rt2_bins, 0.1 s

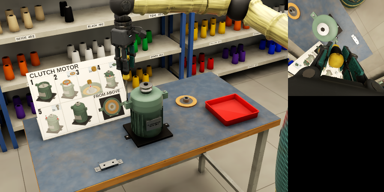R 794 68 355, 0 0 -100, -18 98 0, 31. Base. Camera -16 837 882, 59 -63 -52, -74 -67 -3

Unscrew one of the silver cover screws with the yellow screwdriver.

0 128 128 129 126 128 96 255 128 128 128
